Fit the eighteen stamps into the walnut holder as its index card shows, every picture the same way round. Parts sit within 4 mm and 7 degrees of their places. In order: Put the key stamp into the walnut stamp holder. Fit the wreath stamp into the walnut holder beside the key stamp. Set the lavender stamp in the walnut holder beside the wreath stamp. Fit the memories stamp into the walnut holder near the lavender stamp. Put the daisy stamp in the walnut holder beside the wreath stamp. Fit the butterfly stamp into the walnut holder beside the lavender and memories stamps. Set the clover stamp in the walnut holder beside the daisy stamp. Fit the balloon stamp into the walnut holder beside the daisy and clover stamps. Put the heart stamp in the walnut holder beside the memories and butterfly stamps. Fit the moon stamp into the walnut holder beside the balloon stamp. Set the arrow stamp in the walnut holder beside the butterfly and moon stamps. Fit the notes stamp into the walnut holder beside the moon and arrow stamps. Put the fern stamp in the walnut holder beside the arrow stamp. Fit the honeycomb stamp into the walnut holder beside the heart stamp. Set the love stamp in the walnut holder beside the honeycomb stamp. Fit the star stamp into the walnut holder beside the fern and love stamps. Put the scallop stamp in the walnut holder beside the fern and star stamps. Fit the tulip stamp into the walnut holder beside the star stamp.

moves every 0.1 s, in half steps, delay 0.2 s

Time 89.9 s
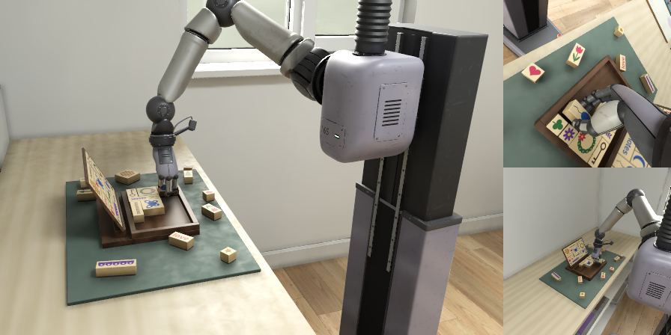C522 R451629536486591540529542414021t513521605i520555606m505555606r492535549e485520563

R500508503
hold
hold
hold
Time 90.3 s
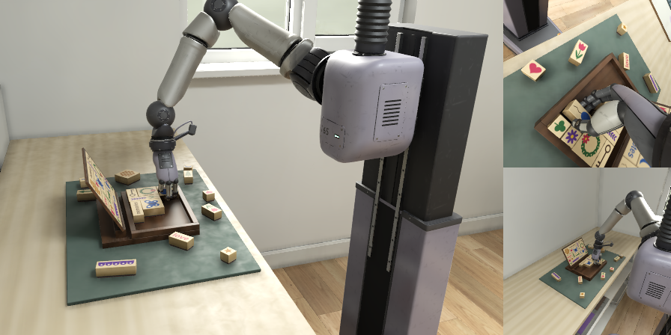C522 R451632537486591540529542414021t513521605i520555606m505555606r492535549e483522563

Rt500506499i500496499
Rt500502500i500499500m500499500
Rt500499500i500501500m500501500
Rt500498500i500502500m500502500
Rt500497500i500504500m500504500
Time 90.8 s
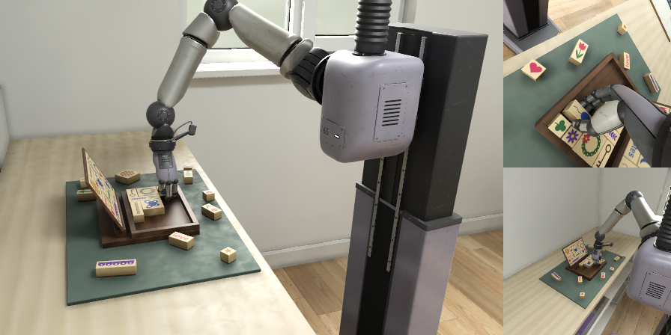C522 R451632537486591540529542414022t512521605i520555606m505555606r492535549e483522563

Rt500496500i500505500m500505500
Ri500507499m500506499r500499503
Ri500504499m500503499r500499504
Rt500500499r500499505
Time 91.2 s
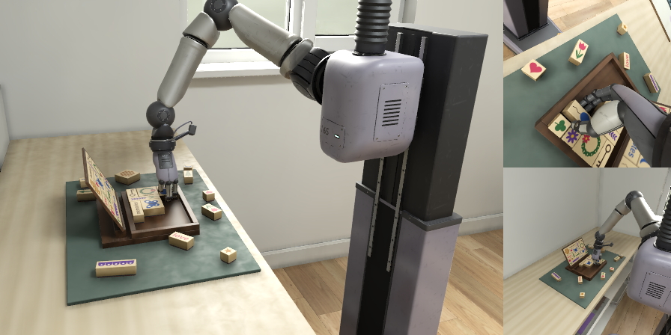C522 R451632537486591540529542414029t512518605i520559606m505559606r492535549e483522563

hold
R501496498
R501486498500502500500r500500501
R503474500498504499500i500499500
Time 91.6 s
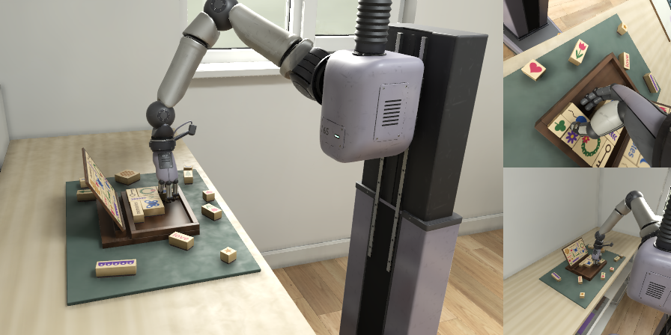C522 R451632537486591540529542414033t512516604i520563605m505562605r492533554e483522563

R510470504496516499500
R519472506491530498500t500498500i500501500m500502500
R529482509486546498500
R538492512483558498500
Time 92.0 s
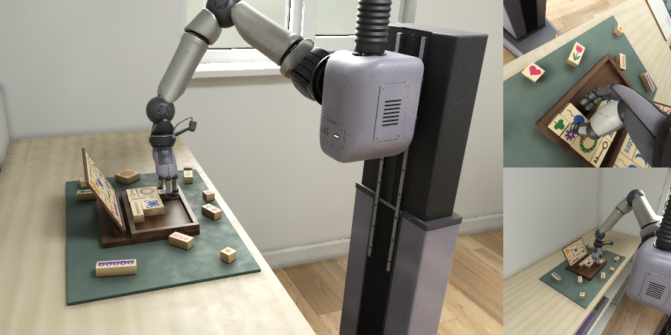C522 R451628537487591539526541413033t512517604i520562605m505562605r492533555e485520564

R542500513480566499500
R543502514480570501500
R544502517479570503500
R542502518479568506500
